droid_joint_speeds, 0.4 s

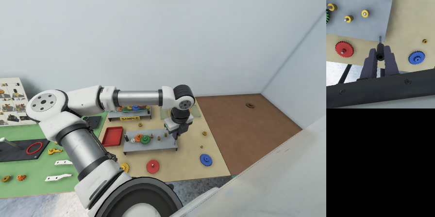R joints -29 104 78 139 72 87 67, 463 -211 147, 0 0 -100, 3 -100 0, 14. Torso joints 560. Base. Camera 243 -35 594, 64 -31 -71, -43 -90 0

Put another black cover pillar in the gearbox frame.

[-0.01, -0.01, 0.02, 0.01, 0.02, -0.01, 0.00, 1.00, 0.000, 0.000, 0.000, 0.000]
